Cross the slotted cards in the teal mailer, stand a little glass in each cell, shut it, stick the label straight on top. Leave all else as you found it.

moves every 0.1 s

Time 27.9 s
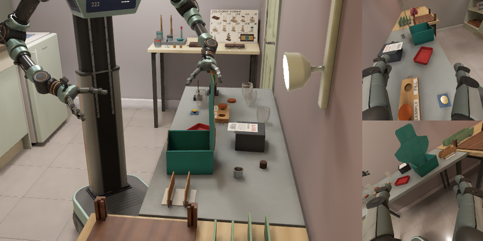C524 R416636608589525463456535418126t500425646i512574647m488574647e317584683 L525636677484541410406521526126t500575645i512426647m488426647e506570790

Rt500501500i500499500m500499500 L499499500t500499500i500501500m500501500
Rt500509500i500491500m500491500 L497501494t500491500i500509500m500509500
R499499500t500512500i500488500m500488500 L494504486499500499500t500488500i500512500m500512500
Rt500511499i500489499m500489499 L489507473498500499500t500489500i500511500m500511500
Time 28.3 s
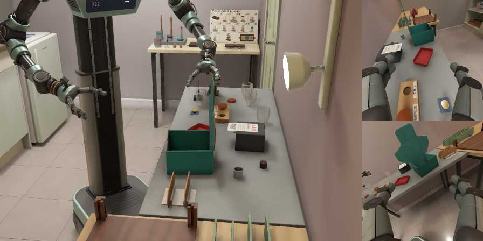C524 R416636608589525463456535418111t500435646i512563647m488563647e317584683 L523638672485540410406522526111t500565646i512436647m488436647e503574788

Rt500508499i500490499m500490499 L484510462498501499500t500492500i500511500m500511500
Rt500506500i500489500m500489500 L482513455t500494500i500511500m500511500
Rt500506500i500488500m500488500 L482513454501500500500t500494500i500511500m500511500
R500500500t500506500i500488500m500488500 L484511460502499501500t500494500i500511500m500511500
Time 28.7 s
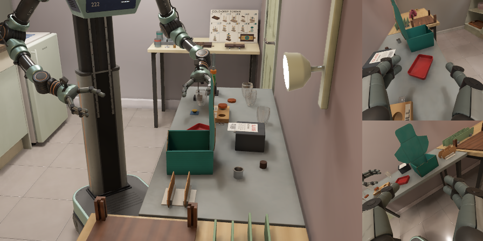C524 R415636608589525463456535418089t500444646i512550647m488550647e317584683 L516643653484539409406522526090t500557646i512449647m488449647e487594773

Rt500507500i500488500m500488500 L489508473503500501500t500493500i500511500m500511500
Rt500508500i500488500m500488500 L494504486t500492500i500511500m500511500
Rt500509500i500488500m500488500 L498501496501500500500t500492500i500511500m500511500
Rt500509500i500488500m500488500 L500500501t500491500i500511500m500511500
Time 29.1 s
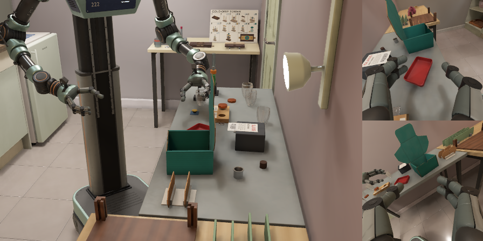C524 R416636608589525463456535418065t500453646i512536647m488536647e317584683 L514645647484541410406521526068t500548646i512462647m488462647e482599764

Rt500509500i500490500m500490500 Lt500491500i500505500m500505500
Rt500509500i500495500m500495500 Lt500491500i500505500m500505500
Rt500511500i500496500m500496500 Lt500489500
Rt500512500i500498500m500498500 Lt500498499i500505499m500505499
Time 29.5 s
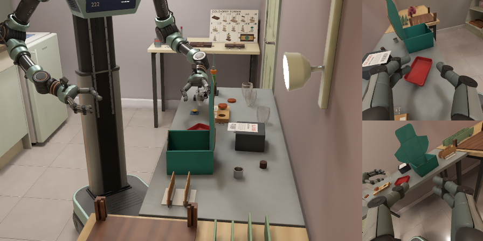C524 R415636608589525463456535418046t500465646i512528647m488528647e317584683 L514645647484541410406521526050t500536646i512468647m488468647e482599764

Rt500505499i500494499m500494499 L500499501t500490498i500510498m500510498
Rt500502500i500499500m500499500 Lt500497499i500502499m500502499
Rt500505499i500497499m500497499 Lt500490498i500504499m500504499
Rt500512497i500493498m500493498 Lt500501501i500495501m500495501
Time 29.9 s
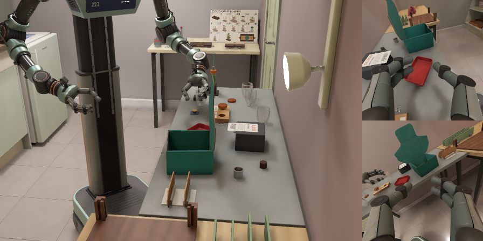C524 R416636608589525463456535418036t500472645i512525646m488525646e317584683 L514645647484541410406521526038t500529644i512474646m488474646e482599764

Rt500502500i500502500m500502500
Ri500504501m500504501
Lt500501500 B502496501
B505489502
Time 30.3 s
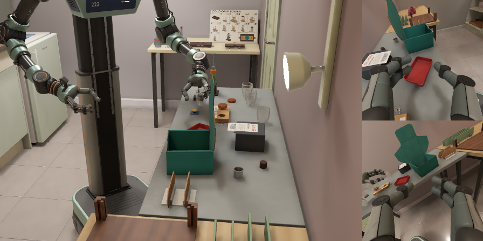C524 R415636607589525463456535417037t500473645i512526646m488526646e317584682 L513645647484541410406521526045t500532646i512469647m488469647e482599764

B509480504
B512472506
B516465508
B519457509
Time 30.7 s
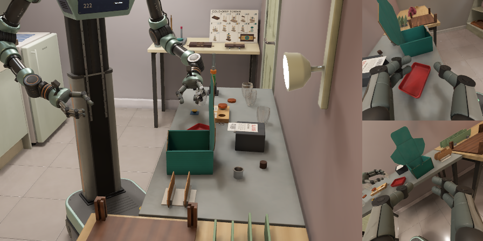C524 R410636595590525464457535417037t500472645i512527646m488527646e311584670 L507645637486541410405521524045t500532645i512469647m488469647e474599755

B522452510
B524448511
B525444512
B527440513
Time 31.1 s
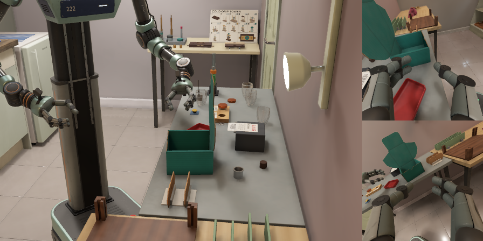C524 R401636573591525468460535415037t500472645i512527646m488527646e300584645 L496645618489541409404521521045t500532645i512469647m488469647e460599736

B528438513
B529437513
B529436514
B528439513
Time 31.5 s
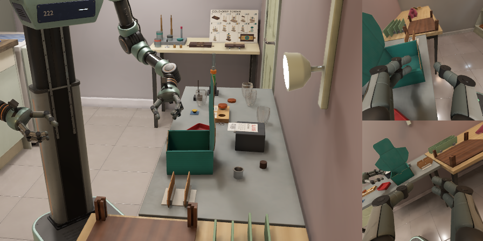C524 R390636546593525472464535414037t500472645i512527646m488527646e287584615 L484645595493541409404521517045t500532645i512469647m488469647e443599712

B527442512
B525445512
B524448512
B521452511
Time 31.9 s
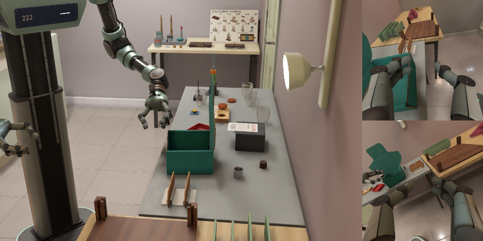C524 R383636523594525475467535412037t500472645i512527646m488527646e277584587 L475645576496541409403521513045t500532645i512469647m488469647e429599690

B519458509
B516465507
B512474505
B508481504
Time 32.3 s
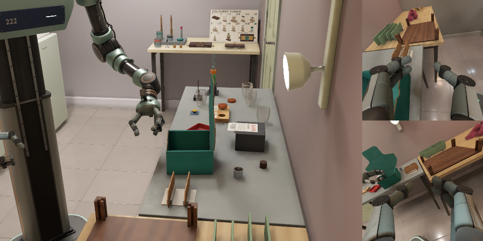C524 R378637509594525477469536412037t500472645i512527646m488527646e271584570 L469645563498541409403521511045t500532645i512469647m488469647e421599675

B505489503
hold
hold
hold
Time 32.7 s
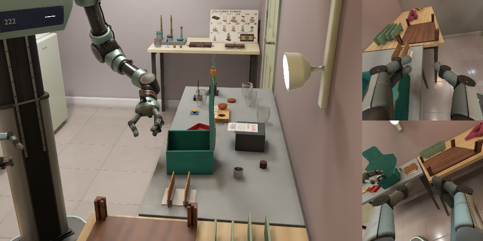C524 R378636508594525477469535412037t500472645i512527646m488527646e270584566 L469645563499541409403521511045t500532645i512469647m488469647e419599673

hold
hold
L503499494503501500500
L508500488506502500500
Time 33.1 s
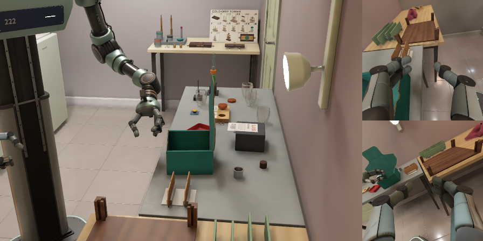C524 R378636508594525477469535412037t500472645i512527646m488527646e270584566 L470645561498544410403521513045t500532645i512469647m488469647e420599672

L515500480510503501500
L520501474515503502500
L526503469521502503500
L530505465526500504500
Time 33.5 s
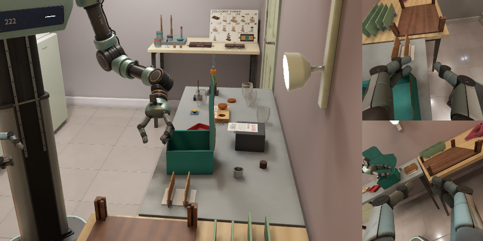C524 R378636508594525477469535412037t500472645i512527646m488527646e270584566 L480647549492564424403512521045t500532645i512469647m488469647e428603655

L531507466528497504500
L530509469528495503500
L524508475524494501500
L518505481520494500500
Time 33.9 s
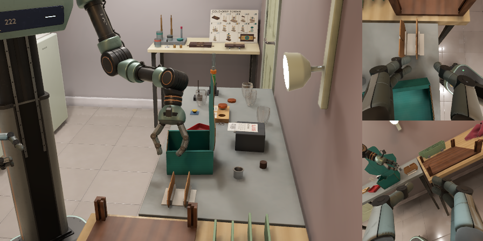C524 R378636508594525477469535412037t500472645i512527646m488527646e270584566 L491651537493588453401501516045t500532645i512469647m488469647e439599624

L512503488514496499500
L508501492509497499500
L504500497
hold
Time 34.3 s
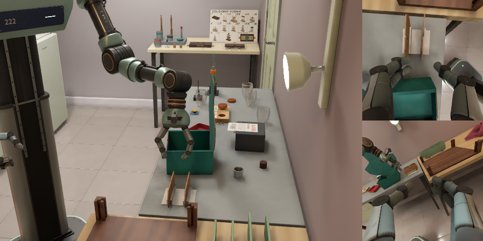C524 R378636508594525477469535412037t500472645i512527646m488527646e269584566 L495652534495593463401499512045t500532645i512469647m488469647e442594613

L500499502500500499500
hold
hold
hold
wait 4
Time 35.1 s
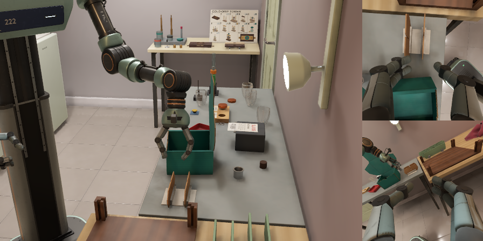C524 R378636508594525477469535412037t500472645i512527646m488527646e269584566 L495652534496593463401500512045t500532645i512469647m488469647e442594613

L499506499t500495500i500505500m500505500
L499514496
L498519493t500495500i500505500m500505500
L498522491t500495500i500505500m500505500
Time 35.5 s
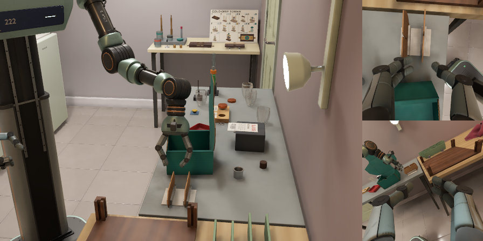C524 R378636508594525477469535412037t500472645i512527646m488527646e270584566 L494659532495593463401500512035t500527645i512474647m488474647e442593611

L498522491t500495500i500505500m500505500
L499520491t500495500i500505500m500505500
L499515493t500495500i500505500m500505500
L499511495t500495500i500505500m500505500
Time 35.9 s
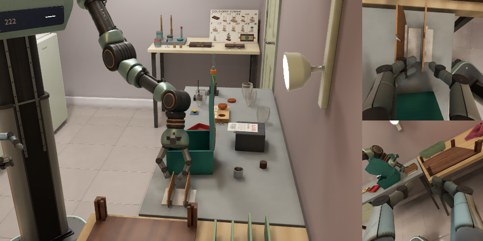C524 R378636508594525477469535412037t500472645i512527646m488527646e269584566 L494667528495593463401500512023t500520645i512480647m488480647e445589606

L499506498t500495500i500505500m500505500
Lt500495500i500505500m500505500
Lt500495500i500505500m500505500
Lt500495500i500505500m500505500
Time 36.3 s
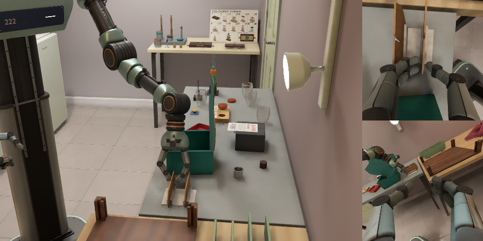C524 R378636508594525477469535412037t500472645i512527646m488527646e269584566 L494668527496593463401500512011t500514645i512486647m488486647e445588604

Lt500495500i500505500m500505500
Lt500495500i500505500m500505500
Lt500495500i500505500m500505500
Lt500495500i500505500m500505500
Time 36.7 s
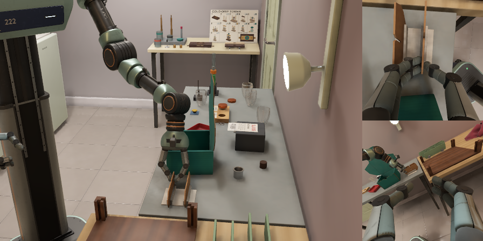C524 R378636508594525477469535412037t500472645i512527646m488527646e269584566 L494668527496593463401500512001t500509646i512491647m488491647e445588604

Lt500499500i500503500m500503500
Lt500491496i500507497m500507497
Lt500482490i500514493m500514493
Lt500476485i500519490m500519490
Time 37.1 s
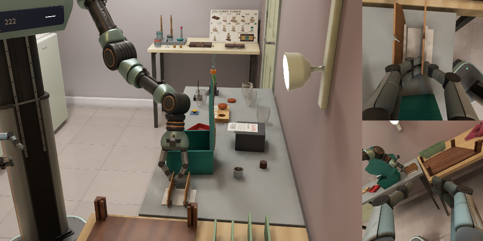C524 R378636508594525477469535412037t500472645i512527646m488527646e269584566 L494668527496593463401500512000t500507645i512493647m488493646e445588604

Li500518490m500518490
Lt500477486i500519490m500519490
R500499501 L499498501
R504498500502500499500 L499490501
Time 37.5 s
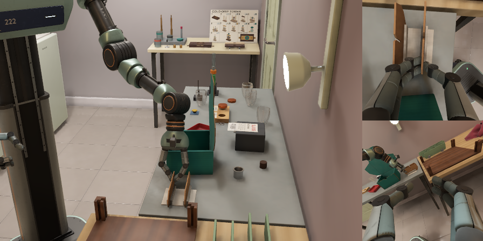C524 R379636508594525477469536412037t500472645i512527646m488527646e270584566 L494668527496593463401500512000t500507645i512493646m488493646e445589604

R510497499504499497500 L499480501
R517496497506499496500 L500470501
R522495495509498495500 L499463500499500502500
R529493493513497493500 L494461499496497509500
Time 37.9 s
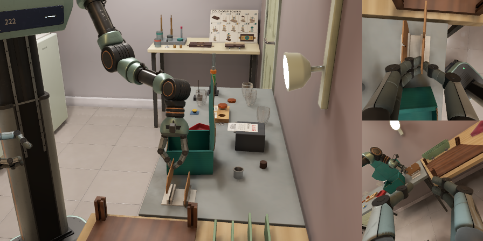C524 R387634506596521482474548416037t500472645i512527646m488527646e275589566 L493654527494592462401498511000t500507645i512493646m488493646e443591607

R536491492516496493500 L488464496492493518500
R541490491519494493500 L483472495490490526500
R544490489522492493500 L480479494489488530500
R545490489524491495500 L478482494489488532500
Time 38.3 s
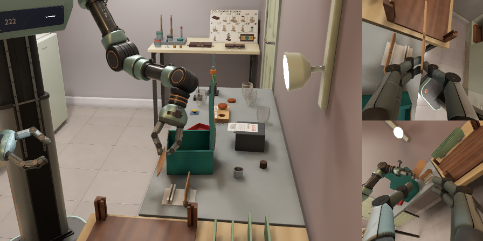C524 R405630502599513497488573432037t500472645i512527646m488527646e292599560 L485643524468578446408461499000t500507645i512493646m488493646e447591611

R544490489524490497500 L478483493489488532500
R544490489525488498500 L478483494490488532500
R542490489525487500500 L478484494491489532500
R540490489523486502500 L478484493492489532500
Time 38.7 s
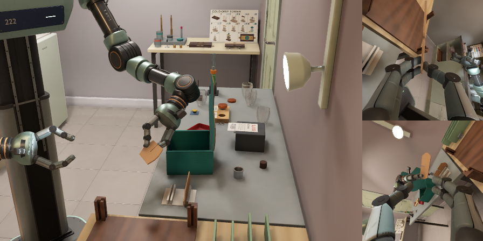C524 R425626497598508519499593463037t500472645i512527646m488527646e314604547 L475636520448548429437422493000t500507645i512493646m488493646e448592615

R538491490522486504500 L478483493492490533500
R536491491520487505500 L476483493492490534500
R532492492516488505500 L477484494493491533500
R527493494511491504500 L479485494494493528500
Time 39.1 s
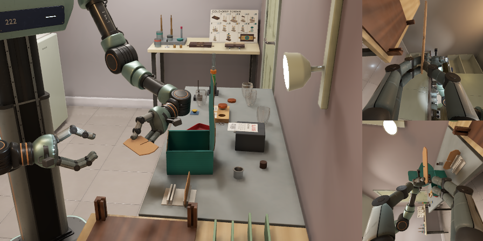C524 R440623494592506540498599489037t500472645i512527646m488527646e336600532 L466628517444513418483402497000t500507645i512493646m488493646e444595617

R523493495507494503500 L480486494494494523500
R517494497504497502500 L483488496496496514500
R512495498 L486489497498499507500
L491493498499500502500
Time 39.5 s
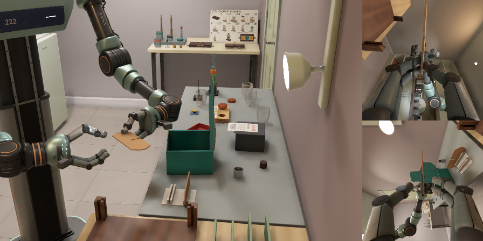C524 R447621492590506544496600495037t500472645i512527646m488527646e346595526 L459623514447498415502400501000t500507645i512493646m488493646e438598618

R501499500
L499499501
hold
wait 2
R499498502
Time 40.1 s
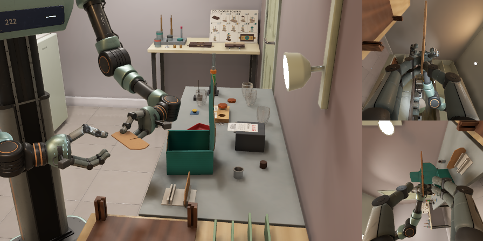C524 R447622492590506544496600494037t500472645i512527646m488527646e346594526 L459623514447498415501400501000t500507645i512493646m488493646e437598618

R498498502
hold
R499498501
hold
hold
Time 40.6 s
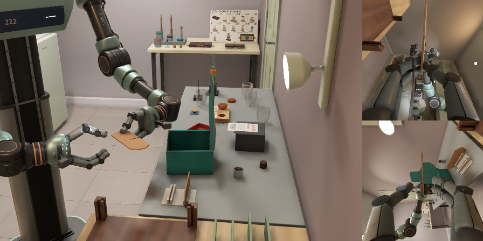C524 R447621492590507544495600494037t500472645i512527646m488527646e346595526 L459623514447498415501400501000t500507645i512493646m488493646e437598618

R505499503499500501500t500504500i500495500m500495500
R512499506
R517500509499499502500t500504500i500495500m500495500
R520501510t500504500i500495500m500495500
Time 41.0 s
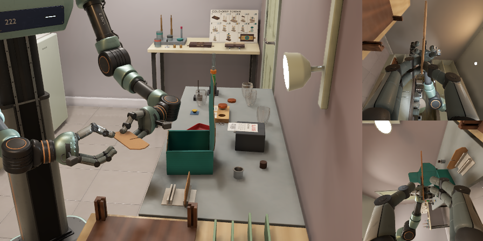C524 R453622495589509544493600493028t500477645i512522646m488522646e349594527 L459623514447498415501400501000t500507645i512493646m488493646e437598618

R517501509t500504500i500495500m500495500
R511500507t500504500i500495500m500495500
R505499505t500504500i500495500m500495500
Rt500504500i500495500m500495500
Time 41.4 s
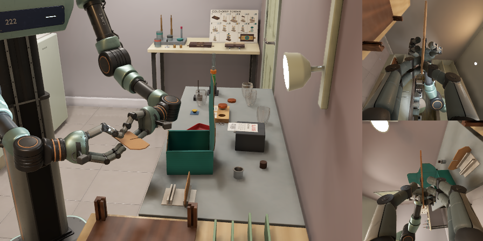C524 R458622497589509544493600493017t500482645i512516647m488516647e354592527 L459623514447498415501400501000t500507645i512493646m488493646e437598618

Rt500504500i500495500m500495500
Rt500504500i500495500m500495500
Rt500504500i500495500m500495500
Rt500504500i500495500m500495500
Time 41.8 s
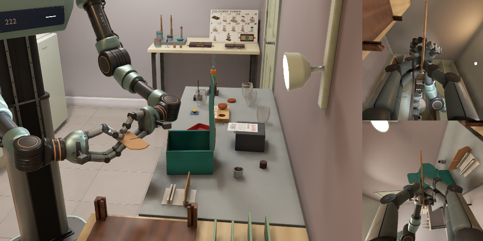C524 R458622497589509544493600493007t500486645i512510647m488510647e354592527 L459623514447498415501400501000t500507645i512493646m488493646e437598618

Rt500504500i500495500m500495500
Rt500504500i500495500m500495500
Rt500504500i500496500m500496500
Rt500503498i500497498m500497498
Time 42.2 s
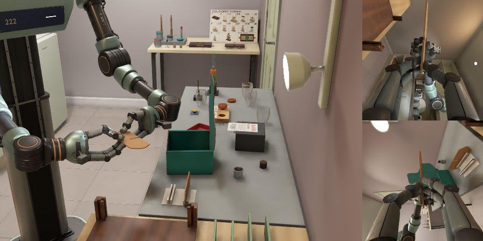C524 R457622497589509544493600493000t500489646i512507647m488507647e354592527 L459623514447498415501400501000t500507645i512493646m488493646e437598618

Rt500512494i500490495m500490495
Rt500521488i500484491m500483491
Rt500523487i500482490m500482490 Lt500483491i500515493m500514493
Ri500482491 Lt500494497i500505498m500505498
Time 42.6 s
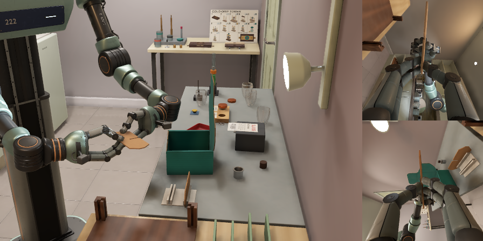C524 R458622497589509544493600493000t500491644i512505646m488506646e354592527 L459623514447498415501400501000t500507645i512493646m488493646e437598618

Rm500482491 Lt500501500i500499500m500499500
Lt500502500i500498500m500498500
Lt500503500i500497500m500497500
Lt500503500i500496500m500496500
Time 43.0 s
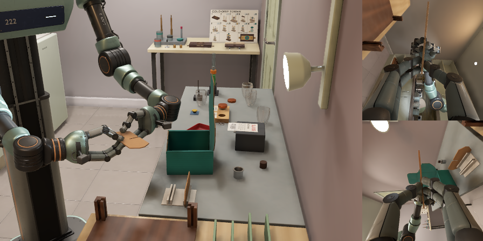C524 R458622497589509544493600493000t500491644i512505646m488506646e354592527 L459623514447498415501400501003t500511645i512490647m488490646e437598618

Lt500513500i500489500m500489500
Lt500511500
Li500492500
hold
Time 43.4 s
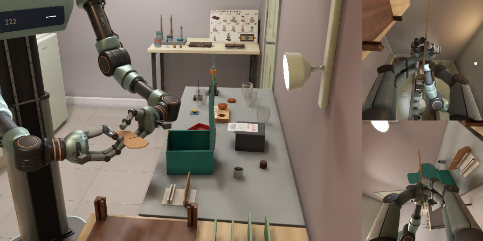C524 R458622497589509544493600493000t500491644i512505646m488506646e354592527 L459623514447498415501400501024t500522645i512480647m488480647e437598618

hold
Lm500499500
hold
L500499503
L502499506
L506499512
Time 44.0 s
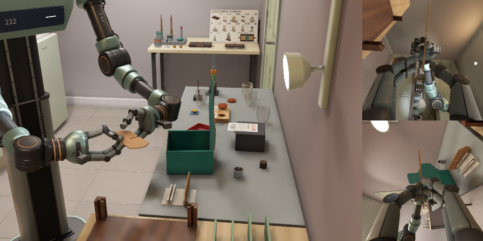C524 R457622497589509544493600493000t500491644i512505646m488506646e354592527 L460623515447498415501400501026t500522645i512479647m488479647e438598618

L510499518
L514499524
R498499500499500500500 L516499526
R493500496497500502500 L511499519501500498500
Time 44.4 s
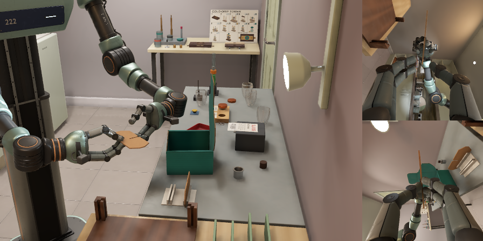C524 R457622497589509544493599493000t500491644i512505646m488506646e354592527 L466623524447499415501400501026t500522645i512479647m488479647e441598625

R486500490495500503500 L504498511502500495500
R476501483492499505500 L502497508503499491500
R466502476489499507500 L502497509505499488500
R458503470486498510500 L503496512506499485500
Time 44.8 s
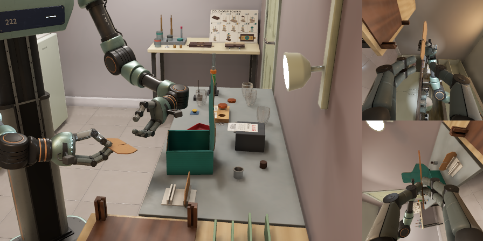C524 R448624489588522543486597481000t500491644i512505646m488506646e347594525 L468623529448510415489401496026t500522645i512479647m488479647e440600631

R455503468484498511500 L505496514507499482500
R453504466484498512500 L506496515507499480500
R452504465484498513500 L507496516507499479500
R452503464484498514500 L506497517507499479500
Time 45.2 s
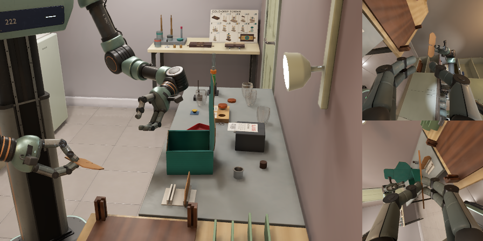C524 R428626474580547538470585458000t500491644i512505646m488506646e335592517 L471622535456533417461409485026t500522645i512479647m488479647e440601640

R453504466485498513500 L506496516506499479500
R453504466485498513500 L506496516505499478500
R453504465485498514500 L506497516505499478500
R454504466486498515500 L505497516504500478500
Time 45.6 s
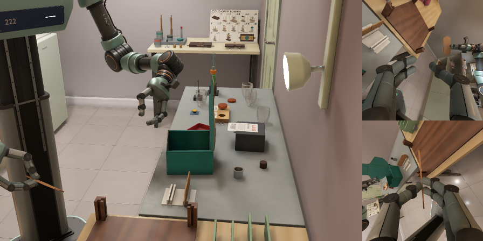C524 R407629458567569526456566439000t500491644i512505646m488506646e325588510 L474622542472552420434428477026t500522645i512479647m488479647e438601648

R453504466486498515500 L505497517504500478500
R453504466487498515500 L505497517503500478500
R453505466487499516500 L506497516503500478500
R454505466487499516500 L506498516502500478500
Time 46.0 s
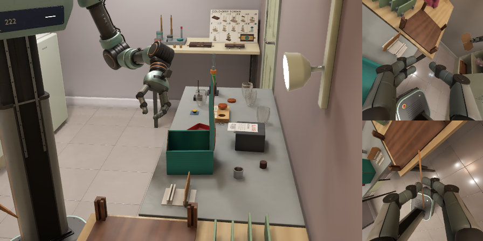C524 R386632442548587512445541427000t500491644i512505646m488506646e319584505 L477621549491563423414456473026t500522645i512479647m488479647e435601656

R454505466487499516500 L505498516501500478500
R454504466488499517500 L505498516501501479500
R455505468489500517500 L505498515501501481500
R462504472490500514500 L505499513500500484500
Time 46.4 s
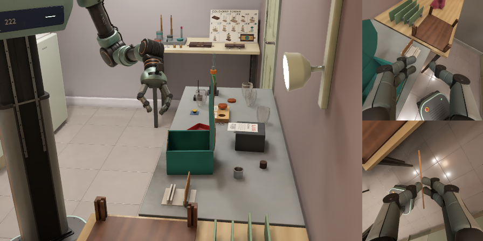C524 R365635427526597496439513422000t500491644i512505646m488506646e317579501 L480620555511564424405485474026t500522645i512479647m488479647e430600664

R468503476492500512500 L503500510500500487500
R477502484494500509500 L502499507500501491500
R485501490496500506500 L501499505500501494500
R493500496
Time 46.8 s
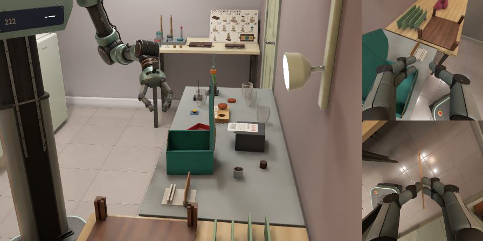C524 R354636418512598488439498421000t500491644i512505646m488506646e317577499 L481620558520562424403500475026t500522645i512479647m488479647e427599668

L500499502
hold
hold
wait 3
R501499502
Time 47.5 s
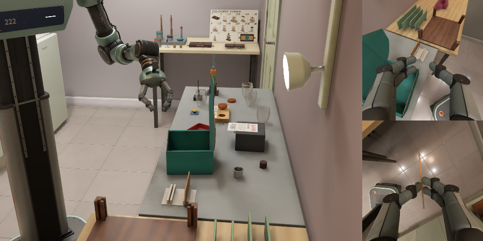C524 R354636418512598487439497421000t500491644i512505646m488506646e317577499 L481620558520562424403500475026t500522645i512479647m488479647e427599669

hold
hold
hold
B500503502
B501510509
